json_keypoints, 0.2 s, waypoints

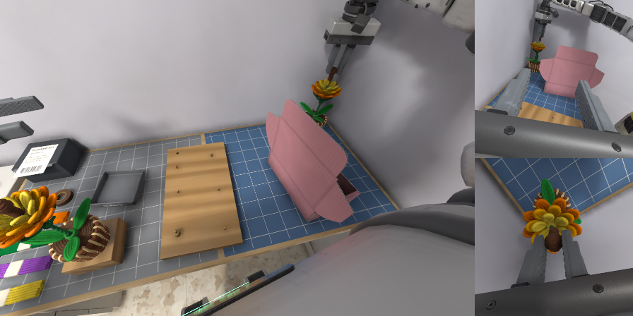R 501 -506 1045, 0 1 -100, 47 88 0, 20. L 429 183 1130, 1 -100 -2, -100 -1 0, 56. Base. Head -22 52. Camera 110 -29 1300, 57 -24 -78, -38 -92 0
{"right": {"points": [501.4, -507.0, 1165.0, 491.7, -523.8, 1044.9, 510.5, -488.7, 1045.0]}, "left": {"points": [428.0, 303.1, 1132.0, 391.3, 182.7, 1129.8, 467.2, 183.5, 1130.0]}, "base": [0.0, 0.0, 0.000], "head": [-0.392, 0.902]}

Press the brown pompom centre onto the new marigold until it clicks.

{"right": {"points": [501.4, -524.4, 1165.0, 496.4, -533.4, 1045.0, 505.8, -515.7, 1044.9]}, "left": {"points": [428.1, 303.5, 1131.7, 391.3, 183.1, 1129.6, 467.2, 183.9, 1129.8]}, "base": [-0.2, 0.0, 0.000], "head": [-0.390, 0.901]}
